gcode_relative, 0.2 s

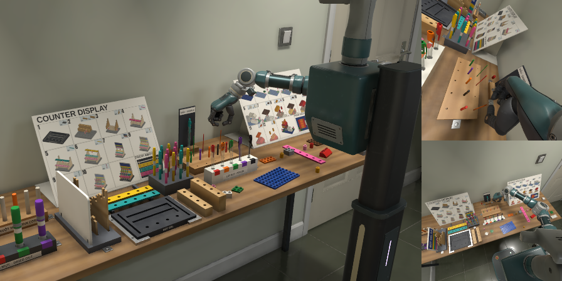R 659 -58 123, 3 -1 -100, 42 91 0, 4, tips 17 33 106, 18 61 108, 6 43 74, -9 40 66, -21 39 59. Base. Camera -709 1152 785, 71 -60 -37, -64 -77 4

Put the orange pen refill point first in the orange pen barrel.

G91 G1 X-2.4 Y1.2 Z-10.3 A0.0 B0.0 C0.0 S4.6
